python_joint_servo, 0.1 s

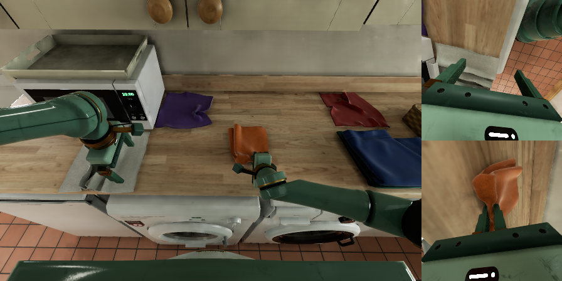R joints 36 40 -79 109 13 -81 19, 454 -164 959, 77 -1 -64, 64 0 77, 11. L joints 79 61 -92 125 100 -95 4, 373 254 1085, 11 -1 -99, -99 1 -11, 108. Torso joints 496. Base. Head 0 52. Camera 100 0 1527, 62 0 -78, 0 -100 0
right.servo_j([0.623, 0.692, -1.384, 1.907, 0.224, -1.414, 0.324])
right.gripper.move(0.011)
left.servo_j([1.376, 1.066, -1.611, 2.177, 1.750, -1.661, 0.062])
left.gripper.move(0.108)
torso.move(0.496)
base.move(0.000, 0.000, 0.000)
head.move(0.001, 0.902)

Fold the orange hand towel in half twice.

right.servo_j([0.571, 0.694, -1.400, 1.910, 0.134, -1.415, 0.369])
right.gripper.move(0.006)
